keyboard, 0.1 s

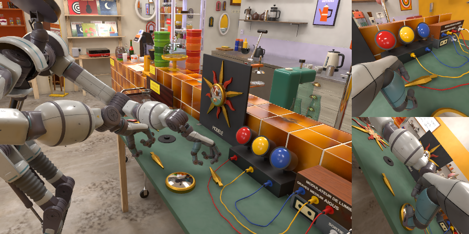R -115 559 985, 37 93 -3, 59 -22 78, 21, tips 24 29 133, 25 87 136, 9 54 93. L 158 662 1045, 12 91 -39, -98 4 -21, 19, tips 25 -31 133, 25 -85 135, 9 -54 93. Base. Camera 707, 1 38 93, 100 -2 0

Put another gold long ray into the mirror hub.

L> d3 s7
